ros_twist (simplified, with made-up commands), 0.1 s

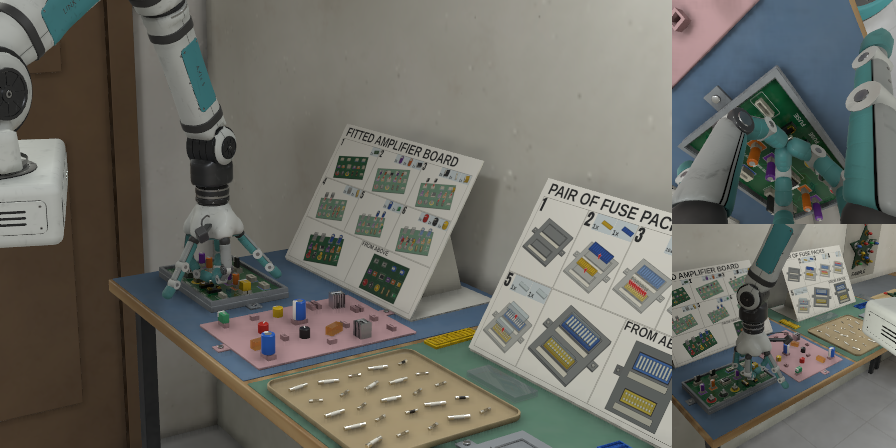R 406 384 28, 0 0 -100, -32 95 0, 3, tips 0 -8 132, 104 -34 137, 7 8 133, -7 8 133, -107 -35 134. Base. Camera 214 -1444 650, 21 94 -27, 98 -22 0

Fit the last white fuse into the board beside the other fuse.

twist: {linear: {x: -0.004, y: 0.000, z: -0.007}, angular: {x: 0.00, y: 0.00, z: 0.00}}
gripper: {position: 0.000}
thumb: {thumb_x: 0.000, thumb_y: 0.000, thumb_z: 0.000}
index: {index_x: 0.000, index_y: 0.000, index_z: 0.000}
middle: {middle_x: 0.000, middle_y: 0.000, middle_z: 0.000}
ring: {ring_x: 0.000, ring_y: 0.000, ring_z: 0.000}
little: {little_x: 0.000, little_y: 0.000, little_z: 0.000}
cmd_vel: {linear: {x: 0.000, y: 0.000}, angular: {z: 0.00}}
